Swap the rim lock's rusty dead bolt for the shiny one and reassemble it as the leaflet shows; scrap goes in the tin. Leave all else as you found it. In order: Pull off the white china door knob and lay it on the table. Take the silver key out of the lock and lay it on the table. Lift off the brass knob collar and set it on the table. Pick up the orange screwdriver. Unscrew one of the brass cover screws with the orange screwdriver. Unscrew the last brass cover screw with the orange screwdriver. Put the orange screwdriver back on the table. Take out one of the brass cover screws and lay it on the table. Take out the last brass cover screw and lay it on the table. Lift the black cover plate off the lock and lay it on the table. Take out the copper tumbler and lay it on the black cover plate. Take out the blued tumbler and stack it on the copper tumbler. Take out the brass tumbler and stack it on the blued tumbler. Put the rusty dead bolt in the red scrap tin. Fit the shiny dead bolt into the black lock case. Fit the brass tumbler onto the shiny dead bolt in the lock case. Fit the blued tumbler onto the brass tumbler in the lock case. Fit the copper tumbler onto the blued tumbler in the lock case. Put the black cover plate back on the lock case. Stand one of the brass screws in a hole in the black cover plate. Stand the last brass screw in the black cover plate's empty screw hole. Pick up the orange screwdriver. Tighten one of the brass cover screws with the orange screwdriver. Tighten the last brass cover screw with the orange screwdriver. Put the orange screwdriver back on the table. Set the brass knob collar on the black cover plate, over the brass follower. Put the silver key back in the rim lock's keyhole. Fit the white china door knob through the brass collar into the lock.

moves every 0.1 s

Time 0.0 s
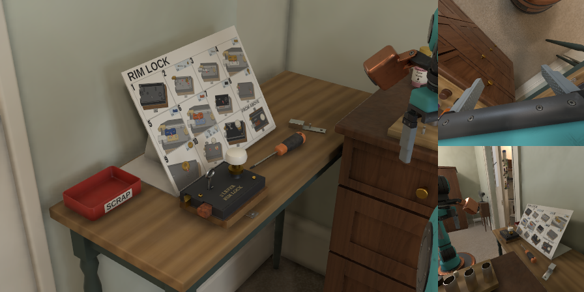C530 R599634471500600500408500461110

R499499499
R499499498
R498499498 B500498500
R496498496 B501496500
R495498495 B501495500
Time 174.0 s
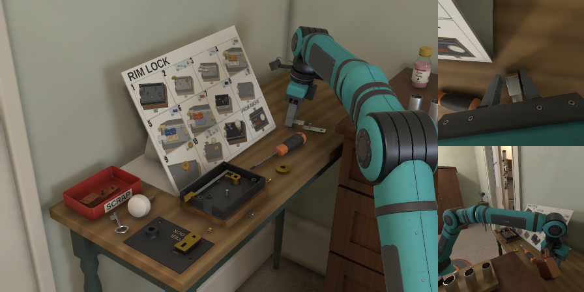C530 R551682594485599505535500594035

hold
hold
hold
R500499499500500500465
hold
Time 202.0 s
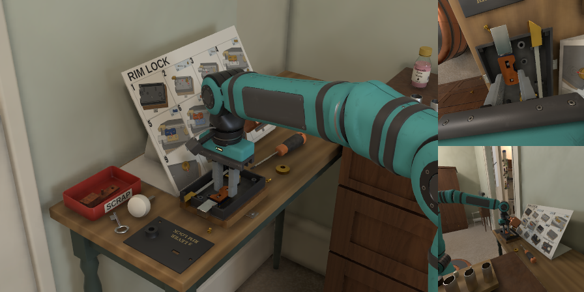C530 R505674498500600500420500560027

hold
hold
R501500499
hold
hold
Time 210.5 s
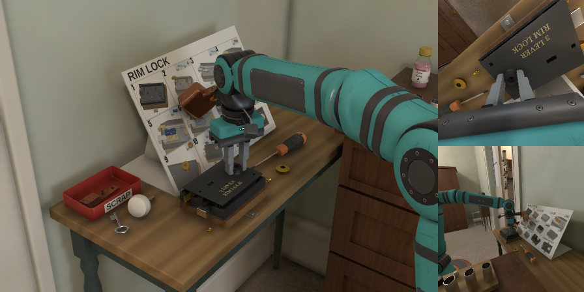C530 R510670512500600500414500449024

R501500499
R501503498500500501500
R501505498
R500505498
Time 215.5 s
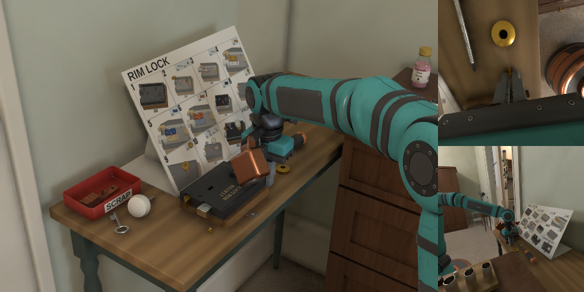C530 R529684522503600504583500444008

R500489499500501501500
R499479499499504502500
R498474497494511506500
R497476495488519510500
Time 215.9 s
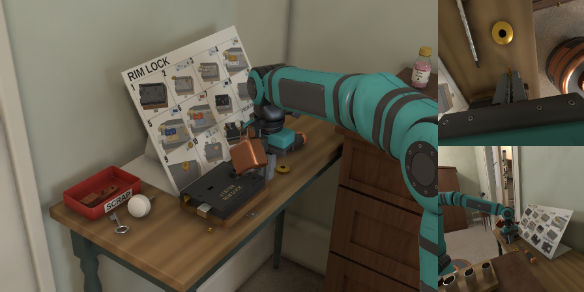C530 R528680521501600502580501440008

R496480493484525515500
R494482492484527517500
R493483491485528519500
R493484491487528520500
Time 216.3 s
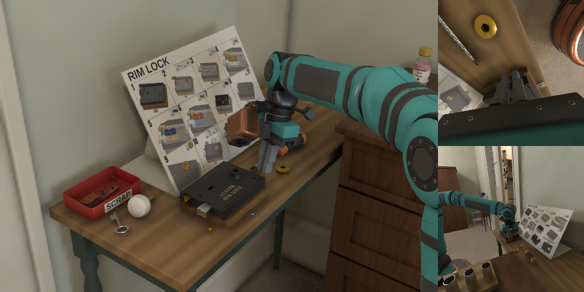C530 R526673519479597486556500417008

R492486491488528521500
R492487491490527522500
R492488492492527522500
R492489492494527522500
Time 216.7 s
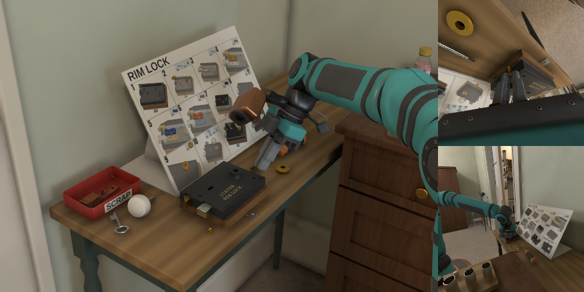C530 R524670516452586486528500404008

R493489493496527522500
R493489493498527523500
R494490493499526523500
R494491493501526522500
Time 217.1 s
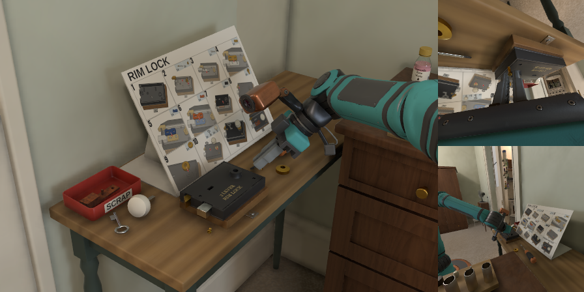C530 R522666514429571501498500400008

R495491494502525521500
R495492494504525521500
R496492494506525520500
R497493493507525520500
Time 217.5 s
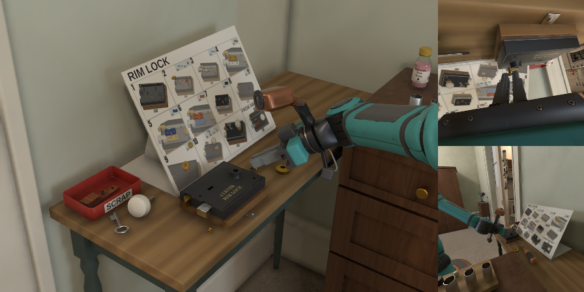C530 R520664513418552525471500404008

R498494492508525519500
R498496492509524518500
R499500493509522516500
R500505495508519513500
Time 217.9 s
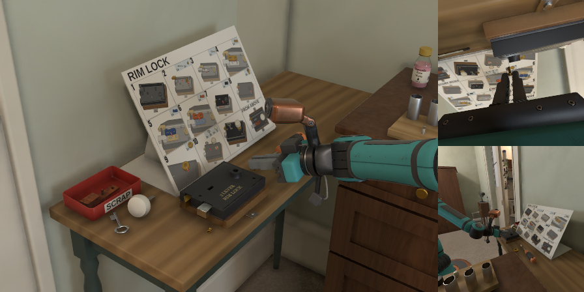C530 R519663510420532550447500415008

R501505497505513508500
R501503498
hold
hold
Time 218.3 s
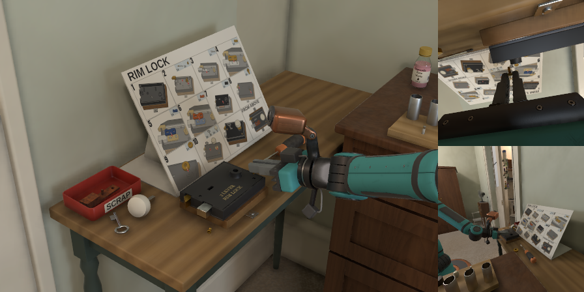C530 R519665510423526558440500420008

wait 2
R500502499
R500506499
R500509499
R500509499
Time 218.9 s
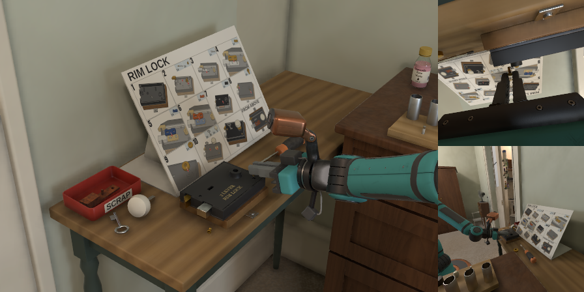C530 R519667510423526558440500420008

hold
hold
hold
hold
R501502499
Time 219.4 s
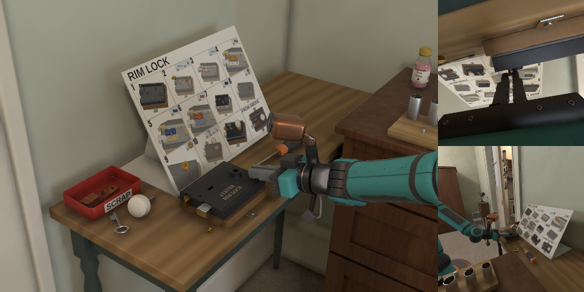C530 R519668510423526558440500420008

R501504499
R501504499
hold
R500500499
